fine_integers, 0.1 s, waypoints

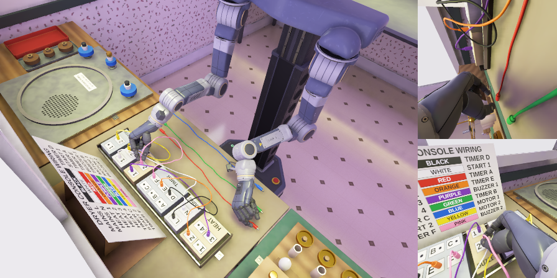R 623 -109 85, 41 45 -79, 73 -68 -1, 0, tips 16 37 125, 16 53 126, 7 44 66, -10 41 58, -21 41 53. L 477 321 33, -1 82 -57, -100 -4 -3, 10, tips 15 -29 124, 15 -65 125, 7 -43 74, -10 -40 66, -21 -39 59. Base. Camera 883 437 920, -47 -41 -78, -71 70 7
62270,-10922,8486,-25167,-10956,-8491,0,1620,3683,12477,1635,5285,12588,653,4356,6570,-984,4108,5815,-2142,4061,5272,47712,32139,3323,-16825,15940,8434,1020,1487,-2894,12404,1544,-6512,12533,653,-4315,7439,-991,-3994,6621,-2093,-3947,5943,0,0,0

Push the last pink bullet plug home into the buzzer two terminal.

62028,-10939,7123,-25188,-10938,-8394,45,1626,4956,12067,1839,4009,12118,652,4354,6404,-990,4152,5636,-2104,4060,5210,47793,32218,3369,-16810,16009,8283,1022,1485,-2896,12404,1569,-6501,12541,645,-4322,7441,-998,-4007,6552,-2067,-3949,5959,-1,3,4
